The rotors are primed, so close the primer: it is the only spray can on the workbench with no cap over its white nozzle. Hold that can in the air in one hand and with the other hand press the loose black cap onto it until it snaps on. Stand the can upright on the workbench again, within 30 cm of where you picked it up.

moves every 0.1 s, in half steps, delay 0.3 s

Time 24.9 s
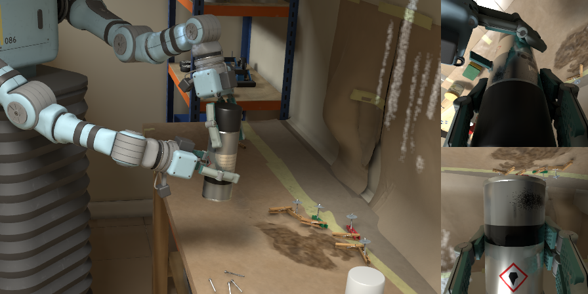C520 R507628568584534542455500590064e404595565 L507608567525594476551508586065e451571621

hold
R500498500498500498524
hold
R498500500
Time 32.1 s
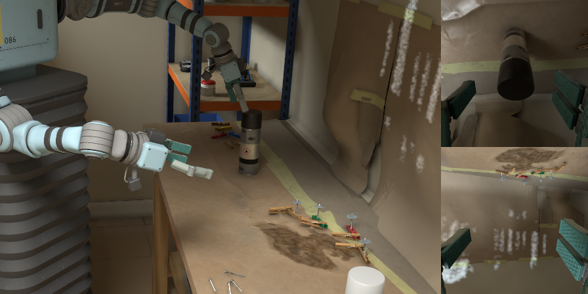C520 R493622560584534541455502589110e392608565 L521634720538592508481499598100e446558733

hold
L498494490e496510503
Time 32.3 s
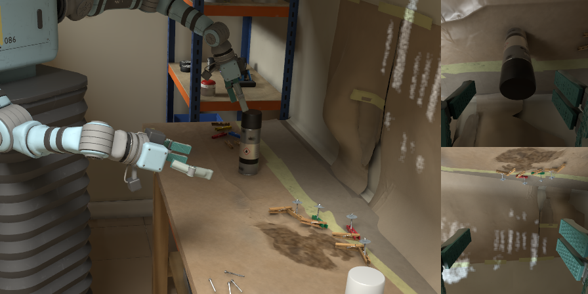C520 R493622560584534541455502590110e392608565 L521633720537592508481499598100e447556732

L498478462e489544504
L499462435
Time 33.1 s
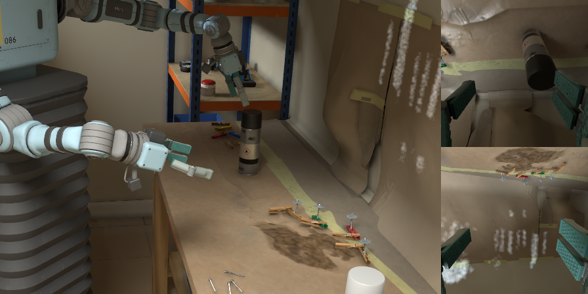C520 R493622560584534541455502590110e392608565 L521624704537593508481499598100e447573729

hold
hold
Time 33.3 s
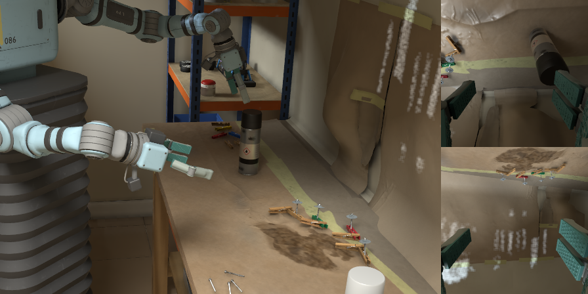C520 R493622560584534541456502590110e392608565 L521620698537593508481499598100e450580724

hold
L500500500
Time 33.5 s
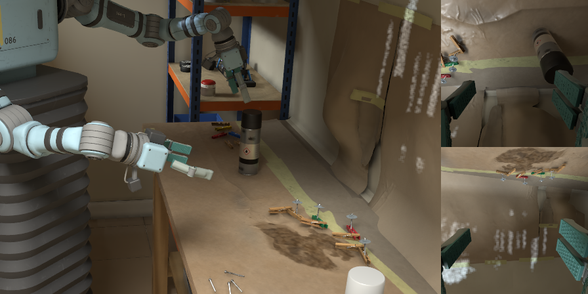C520 R493622560584534541455502590110e392608565 L521619696537593508481499598100e450581723

L500502500
hold
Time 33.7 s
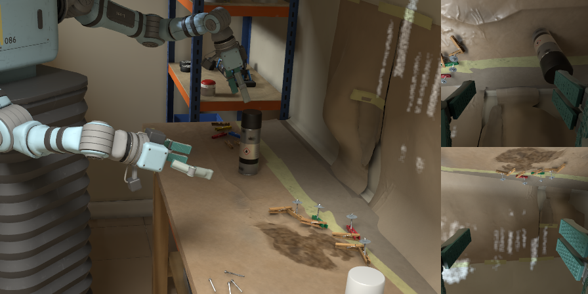C520 R493622560584534541455502590110e392608565 L521619696537593507481500598100e450581723

hold
hold
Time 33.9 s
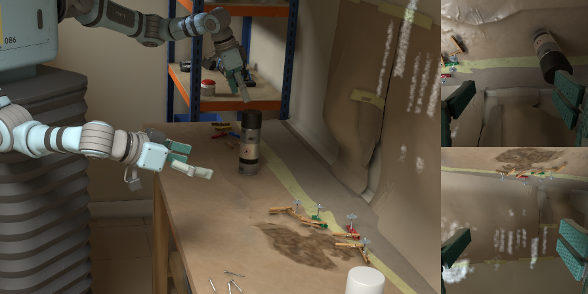C520 R493622560584534541455502590110e392608565 L521619696537593507481500598100e450581723

hold
hold
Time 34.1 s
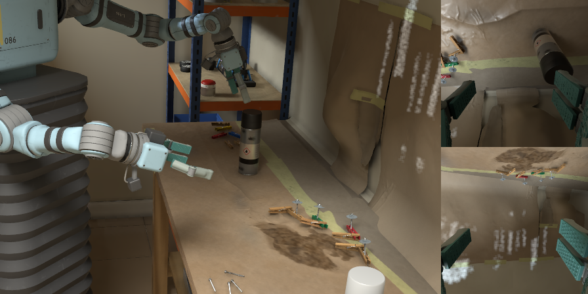C520 R493622560584534541455502590110e392608565 L521620696537593507481500598100e450581723

hold
hold
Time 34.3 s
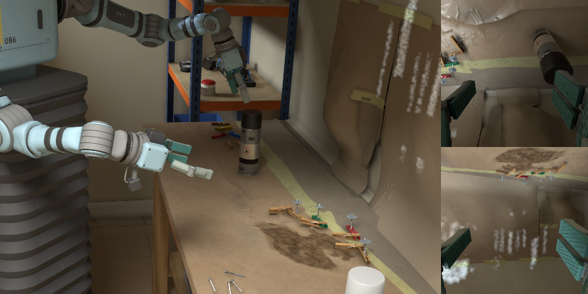C520 R493622560584534541455502589110e392608565 L521620696537593507481500598100e450581723

hold
hold
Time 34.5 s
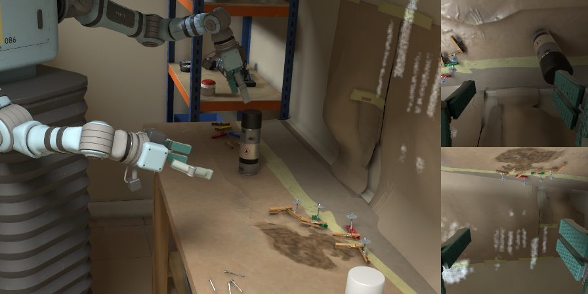C520 R493622560584534541455502589110e392608565 L521620696537593507481500598100e450581723

hold
hold
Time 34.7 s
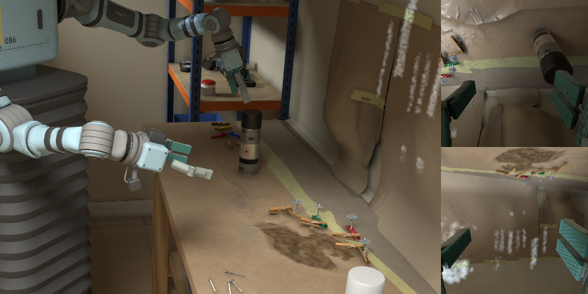C520 R493622560584534541455502589110e392608565 L521620696537593507481500598100e450581723

L500500500
done
